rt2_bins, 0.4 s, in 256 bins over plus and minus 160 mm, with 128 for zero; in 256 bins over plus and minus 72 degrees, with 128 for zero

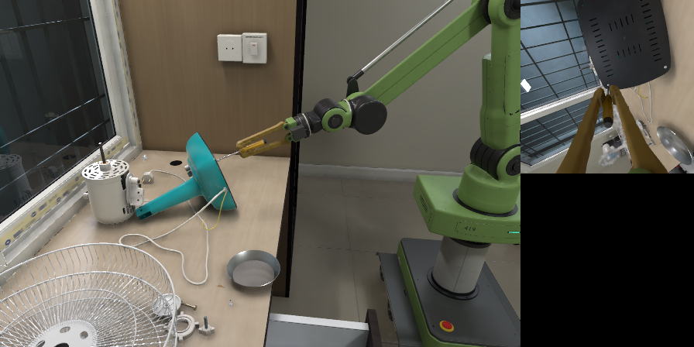R 340 -813 201, 30 -90 -31, -5 32 -95, 9. Camera 1252 -644 606, -88 -12 -46, -13 99 0

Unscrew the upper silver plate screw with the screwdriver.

0 131 129 130 110 198 146 255
